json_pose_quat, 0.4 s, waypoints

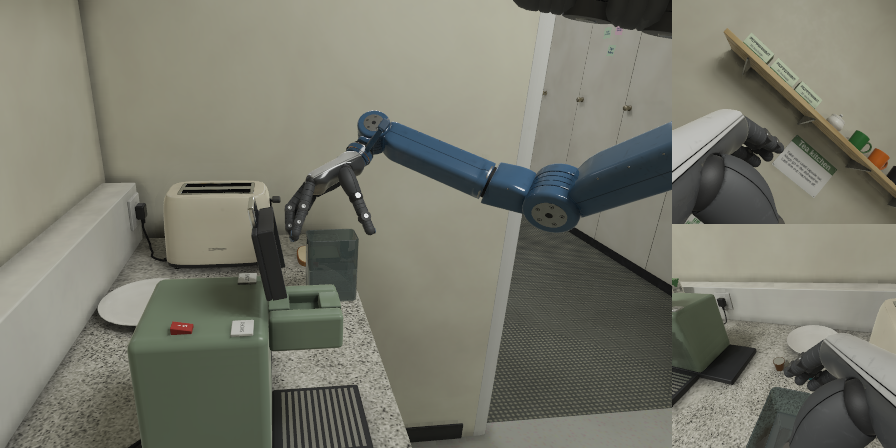R 704 -672 163, -2 62 -78, 100 3 -1, 136, tips 21 -16 175, 30 148 177, 6 149 178, -18 150 173, -40 147 146. L 655 26 598, 47 -88 -6, -86 -44 -27, 136, tips 21 15 175, 30 -148 177, 6 -149 178, -18 -150 173, -40 -147 146. Camera 829 288 538, -13 -93 -35, -99 13 2
{"right": {"position": [0.704, -0.672, 0.163], "rotation": [0.238, -0.659, -0.676, -0.227], "gripper": 0.136, "thumb": [0.021, -0.016, 0.175], "index": [0.030, 0.148, 0.177], "middle": [0.006, 0.149, 0.178], "ring": [-0.018, 0.150, 0.173], "little": [-0.040, 0.147, 0.146]}, "left": {"position": [0.655, 0.026, 0.598], "rotation": [0.270, 0.567, -0.457, 0.630], "gripper": 0.136, "thumb": [0.021, 0.015, 0.175], "index": [0.030, -0.148, 0.177], "middle": [0.006, -0.149, 0.178], "ring": [-0.018, -0.150, 0.173], "little": [-0.040, -0.147, 0.146]}}

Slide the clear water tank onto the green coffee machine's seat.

{"right": {"position": [0.704, -0.669, 0.126], "rotation": [0.236, -0.661, -0.675, -0.228], "thumb": [0.021, -0.015, 0.175]}, "left": {"position": [0.655, 0.025, 0.598], "rotation": [0.270, 0.566, -0.457, 0.631]}}
